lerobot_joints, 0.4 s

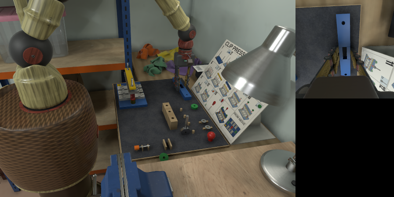R joints -20 31 31 78 0 41 -73, 632 213 -5, 0 -1 -100, 100 4 0, 34. Torso joints 249. Camera 309 -720 551, 13 83 -55, 99 -15 0
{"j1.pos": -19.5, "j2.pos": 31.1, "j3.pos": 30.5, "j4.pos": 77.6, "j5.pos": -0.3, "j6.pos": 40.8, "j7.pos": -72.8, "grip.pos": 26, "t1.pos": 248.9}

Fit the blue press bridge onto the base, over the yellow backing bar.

{"j1.pos": -19.6, "j2.pos": 30.6, "j3.pos": 30.4, "j4.pos": 77.9, "j5.pos": -0.3, "j6.pos": 41.0, "j7.pos": -72.7, "grip.pos": 18, "t1.pos": 248.9}
